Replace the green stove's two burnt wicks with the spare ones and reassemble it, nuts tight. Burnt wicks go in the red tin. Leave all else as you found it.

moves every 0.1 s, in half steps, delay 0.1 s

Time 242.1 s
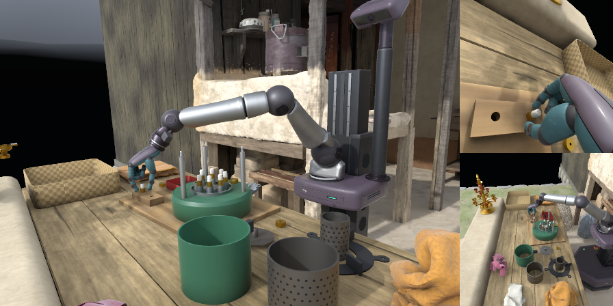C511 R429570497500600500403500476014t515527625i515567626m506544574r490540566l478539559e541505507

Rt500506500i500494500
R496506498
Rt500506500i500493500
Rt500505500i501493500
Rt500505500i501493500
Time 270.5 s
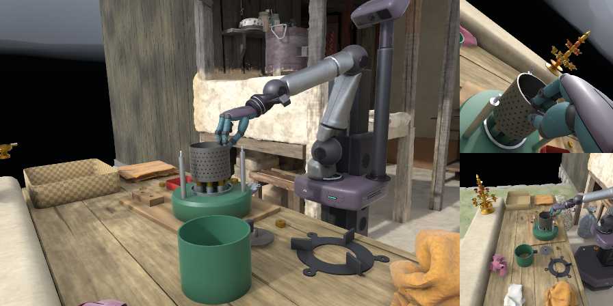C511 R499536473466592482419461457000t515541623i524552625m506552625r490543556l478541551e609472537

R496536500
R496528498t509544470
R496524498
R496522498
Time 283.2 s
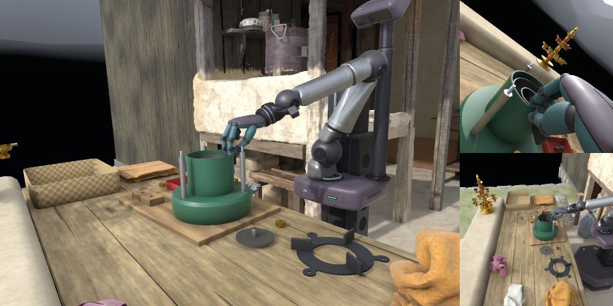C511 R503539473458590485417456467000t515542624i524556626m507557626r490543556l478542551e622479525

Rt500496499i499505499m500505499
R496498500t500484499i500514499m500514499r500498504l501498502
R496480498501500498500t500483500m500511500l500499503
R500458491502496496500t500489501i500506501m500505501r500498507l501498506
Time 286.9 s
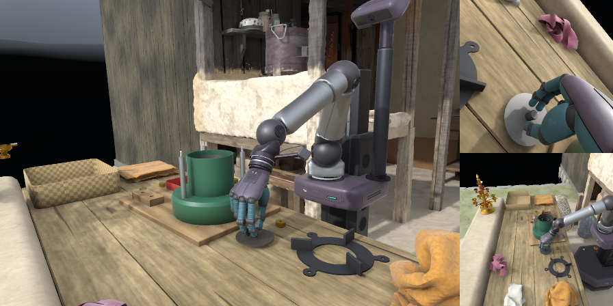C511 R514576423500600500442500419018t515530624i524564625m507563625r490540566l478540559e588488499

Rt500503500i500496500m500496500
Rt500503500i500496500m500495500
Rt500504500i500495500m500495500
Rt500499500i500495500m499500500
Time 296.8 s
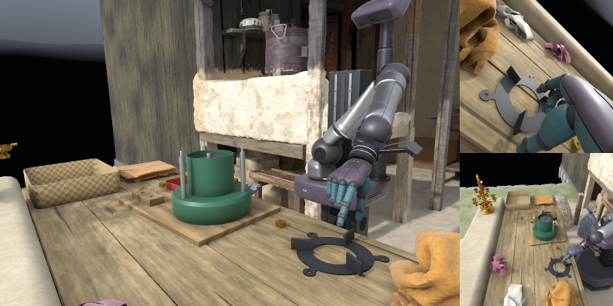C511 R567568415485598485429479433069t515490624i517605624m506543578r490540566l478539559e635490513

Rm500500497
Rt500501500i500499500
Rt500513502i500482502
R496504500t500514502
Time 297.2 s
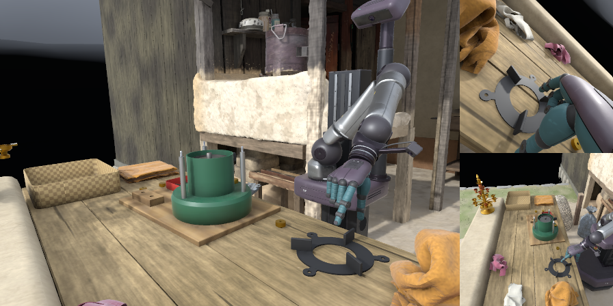C511 R567568415485598485429479433070t515488623i515604624m506543574r490540566l478539559e635490513

Rt500513501i500485501
R498506499i500496500
R498506499i500496500
R498506499t500503498
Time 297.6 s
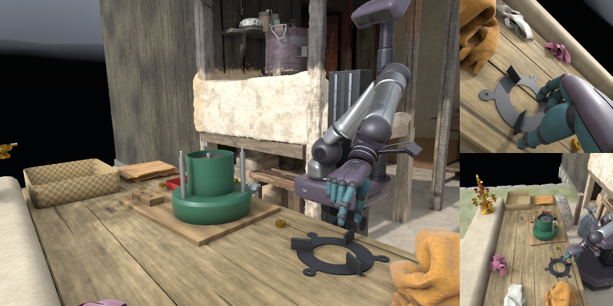C511 R567569415485598485429479433046t515504625i515586626m506543574r490540566l478539559e635491513

Rt500498500i500498500
R496506500t500506500i500492499m500500499r500500499l501500499
R496514500t500504500i500499500m501500500r500501500l501500500
R498528499t500503500m500500501
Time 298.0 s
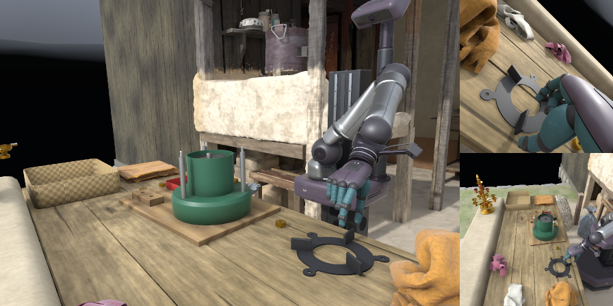C511 R567570415485598485429479433040t515506625i515580625m506543574r490540566l479539559e635491512

R498540499t500499500i500503500m500500501r500500501
R497544501t500502500
R496536500i500501500
R497522501
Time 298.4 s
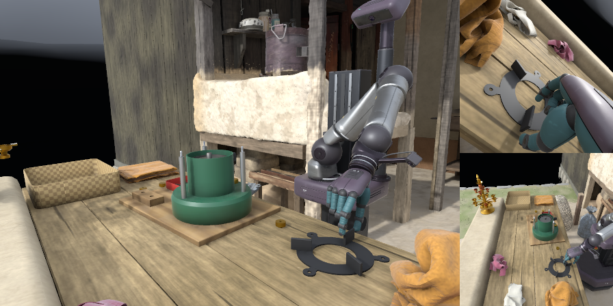C511 R567576415485598485429479433039t515509625i515583625m506543575r490540566l479539559e636493509

hold
hold
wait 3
R498500499
R498498499
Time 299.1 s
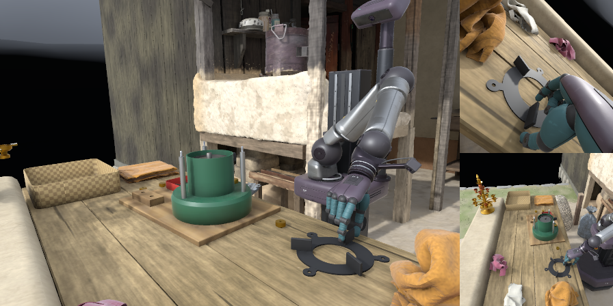C511 R567578415485598485429479433038t515510625i515584625m506543575r490540566l479539559e636494509

hold
hold
hold
R497504501t500504500i500495500
hold
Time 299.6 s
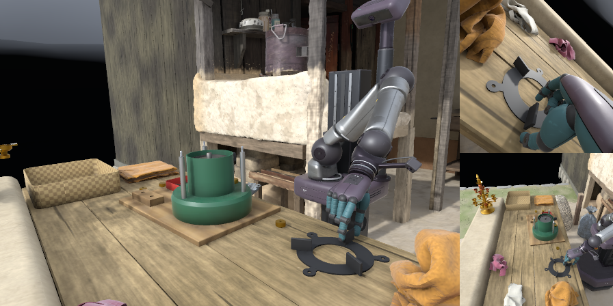C511 R567577415485598485429478433037t515511625i515583625m506543575r490540566l479539559e636493509

Ri500495500
Rt500503500i500495500
Rt500503500i500495500
Rt500504500i500495500
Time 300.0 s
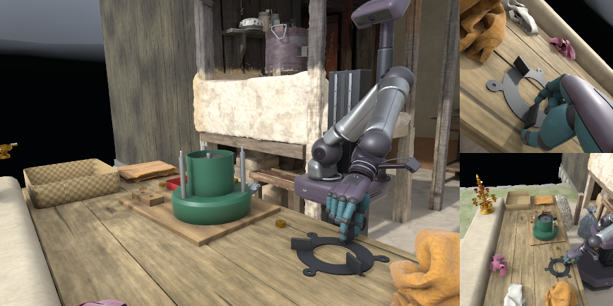C511 R567577415485598485429478433030t515515625i515576626m506543575r490540566l479539559e636494509

Rt500504500i500500499
Rt500505500i500501500
Rt500501500i500498500
Rt500509499i501489499m500500498r500500498l500500499
Rt501517496i502480496m500500497r500500497l500500497
Rt502523494i503476494m500500497r500500497
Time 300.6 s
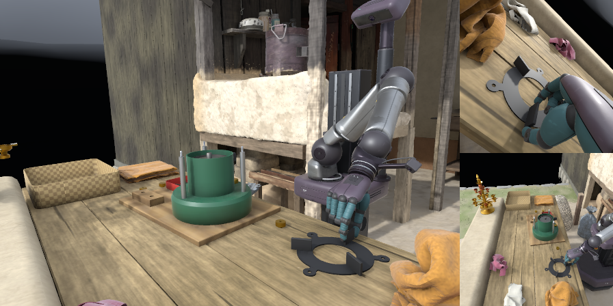C511 R567577415485598485429479433025t515519625i515575625m506543573r490540565l479539559e636494509

Rm500500497r500500497l501500497
R498500499t502523494i503476493m500500497r500500497
R498490499m500500497r500500497l501501498
R498478499m500500497r500500497l500500498
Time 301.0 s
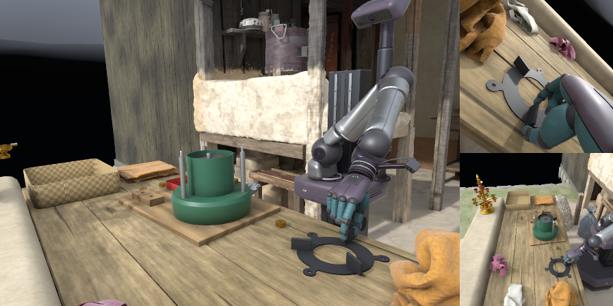C511 R567578415485598485429479433024t516520624i516574625m506543569r490540562l479539555e636493509

R496470500
R496470500i502476494m500500497r500501497l500500498
R497480501
R497488501m500500497l500501498
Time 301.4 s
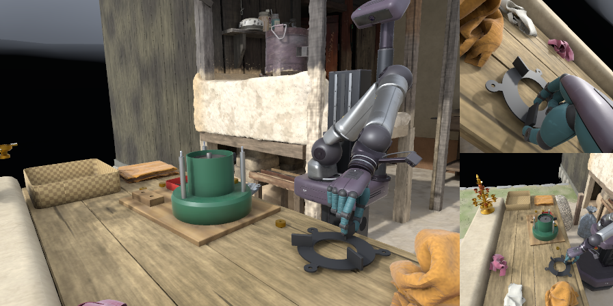C511 R567573415485598485429479432024t516520624i515574625m506544566r491540558l479540553e635492511

R497494501499500502500m500501498r499501498
hold
hold
Rt501523495m500501499r500502499l500501499
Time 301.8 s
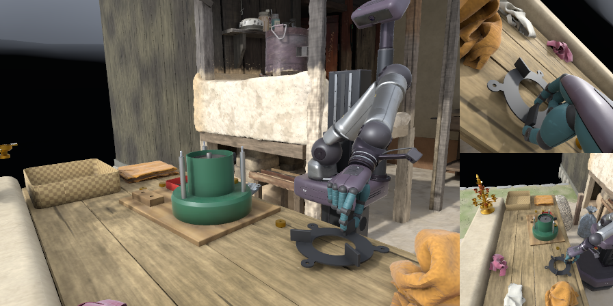C511 R567572415485598485429479432024t516520624i514574625m506544564r490541556l479541551e635491512

Re503502499
Re490492502
R497500501497500501500e480486504
Re476484504
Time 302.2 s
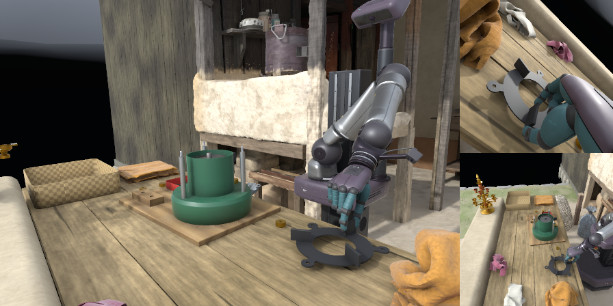C511 R567572415485598485429479432025t515519624i514573625m506545563r490543556l478542551e632489512

Re473484505
Re473484505
Re471486504
Re470486503
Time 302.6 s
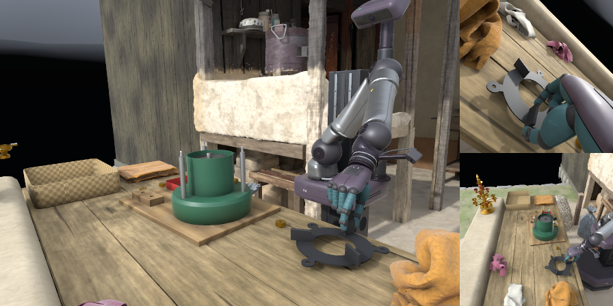C511 R567572415485598485429479433025t515519624i514573625m506545563r490543556l478542551e626485514

Re468486503
R496498498e466486502
Re466486502
Re463488503
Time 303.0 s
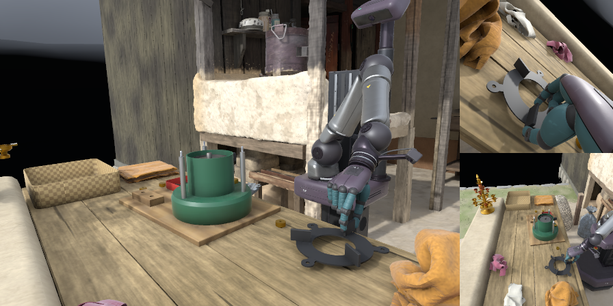C511 R567572415485598485429479433025t515519624i514573625m506545563r490543556l478542551e618482515

Re461488504
Re457488502
Rt500524494e455490501
Re455490501
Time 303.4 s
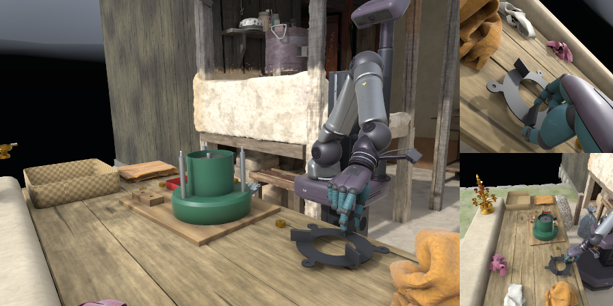C511 R567572415485598485429479433025t515519624i514573625m506545563r490543556l478542551e610479516

Re455492501
Re453494500
R497494501e457496502
R497478501e469494510
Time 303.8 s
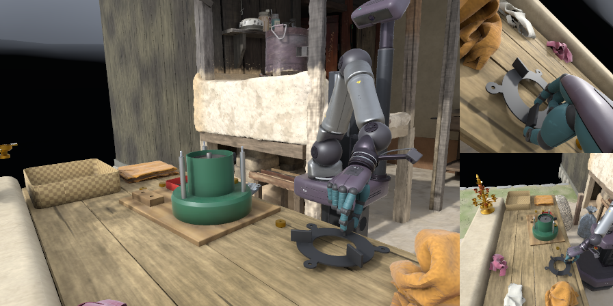C511 R567572415485598485429479433025t513519624i514573625m506545563r490543556l478542551e601478517

R495458502
R493434506t503523494i504476493
R486412511
R477392520
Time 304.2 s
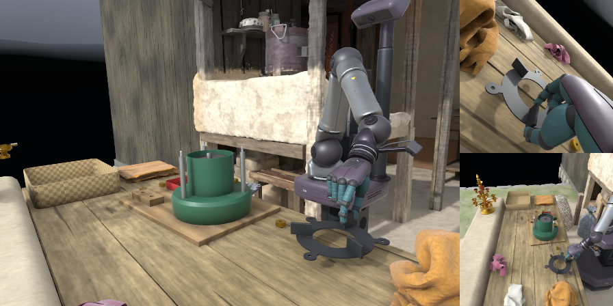C511 R566564416485598485429479433025t513519624i514574626m506545563r490543556l478542551e597475522

R464382530499500502500
R452382542
R442390552
R429400562497500501500
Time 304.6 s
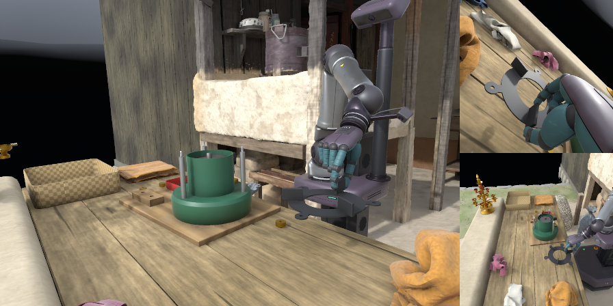C511 R561544421484598485430478432025t513519624i515573625m506545563r490543556l478542551e594471536

R421410569
R413424577497498501500t504523495
R409436581
R405446586
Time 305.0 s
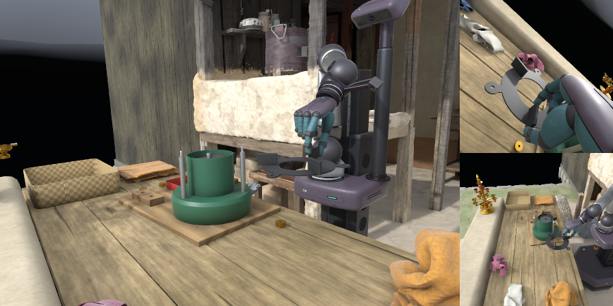C511 R547529434484597484430478432025t514519624i515573625m506545563r490543556l478542551e594470549

R401456588
R399466589498500504500
R398474591
R395482592
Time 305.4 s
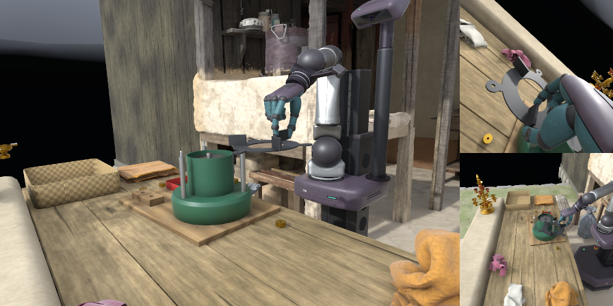C511 R530521449484597483430477432025t515519624i515573625m506545563r490543556l478542551e596470558

R395490592
R395498592497498501500
R401506588
R412512580
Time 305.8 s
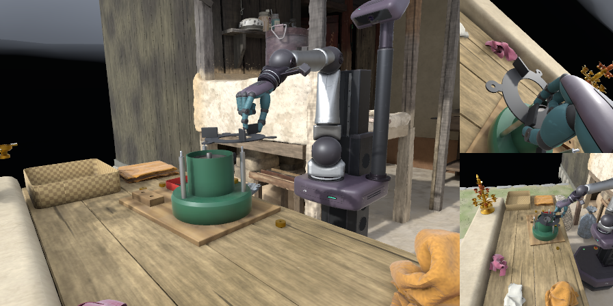C511 R513520466484597482431476432025t515519624i515573625m506545563r490543556l478542551e597470560

R426518565498500504500
R445522547
R461522531
R479516517
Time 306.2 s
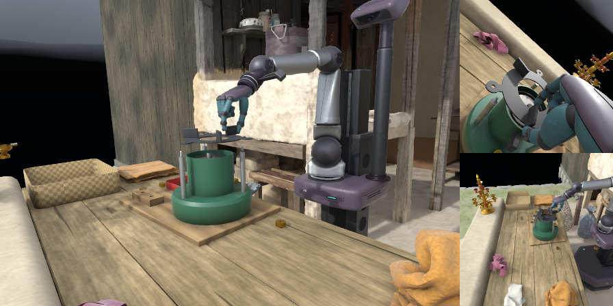C511 R501523477483597482431475432025t515519624i515573625m506545563r490543556l478542551e596470558

hold
hold
hold
hold
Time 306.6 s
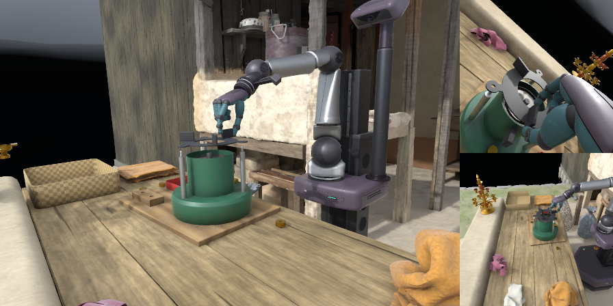C511 R500524478483597482431475432025t515519624i515573625m506545563r490543556l478542551e596470558

hold
R494502499
hold
hold
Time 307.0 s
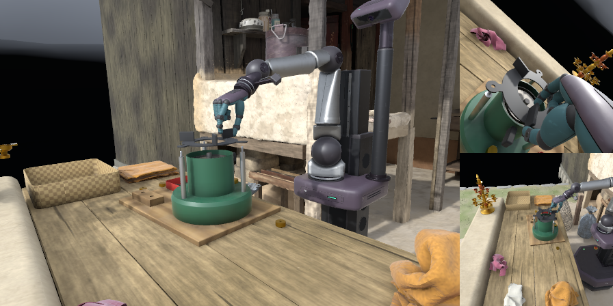C511 R500524478483597482431475432025t515519624i515573625m506545563r490543556l478542551e596470558

hold
hold
R493504501
R493508501500504500500
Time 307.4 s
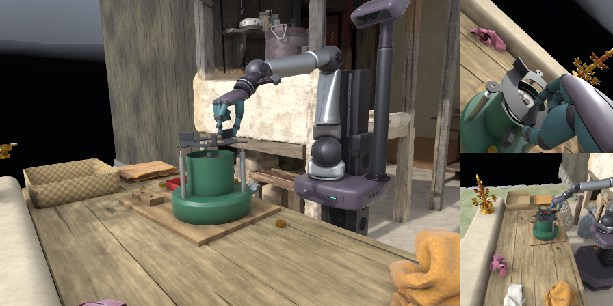C511 R500524478483597482431475432025t515519624i515573625m506545563r490543556l478542551e596470558

R493512501
R493514501
R495516502
R495516502
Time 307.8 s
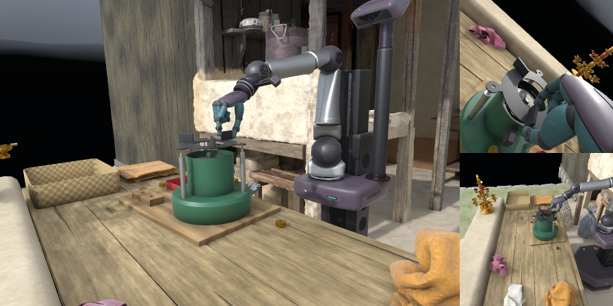C511 R499526478483597483430476433025t515519624i515573625m506545563r490543556l478542551e596470557

R496514500
R496514500
R496514500
R495516502
